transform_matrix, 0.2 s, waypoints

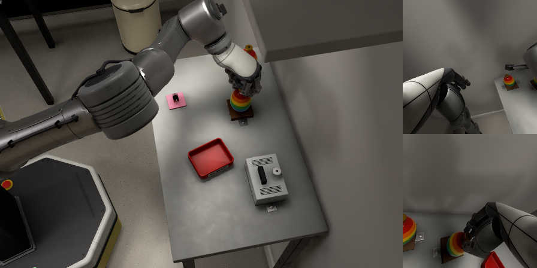R 723 -267 110, 0 -2 -100, 53 -85 2, 17, tips 16 32 134, 25 65 136, 7 65 135, -11 43 66. L 675 4 312, 0 0 -100, -100 0 0, 104, tips 9 10 133, 25 -112 135, 7 -113 135, -11 -113 131. Base. Camera 338 -782 969, 23 45 -87, 88 -47 -1
right matrix: 0.847 0.532 0.000 0.723 0.531 -0.847 -0.020 -0.267 -0.010 0.017 -1.000 0.110; gripper: 0.017; thumb: 0.016 0.032 0.134; index: 0.025 0.065 0.136; middle: 0.007 0.065 0.135; ring: -0.011 0.043 0.066
left matrix: 0.000 -1.000 -0.003 0.675 -1.000 0.000 0.001 0.004 -0.001 0.003 -1.000 0.312; gripper: 0.104; thumb: 0.009 0.010 0.133; index: 0.025 -0.112 0.135; middle: 0.007 -0.113 0.135; ring: -0.011 -0.113 0.131
base: 0.000 0.000 0.000

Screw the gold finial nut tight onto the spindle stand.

right matrix: 0.626 0.780 0.011 0.722 0.780 -0.626 -0.010 -0.267 -0.001 0.015 -1.000 0.110; gripper: 0.016; index: 0.025 0.064 0.136; middle: 0.007 0.062 0.135; ring: -0.011 0.043 0.071
left matrix: 0.001 -1.000 -0.002 0.675 -1.000 -0.001 0.002 0.004 -0.002 0.002 -1.000 0.312
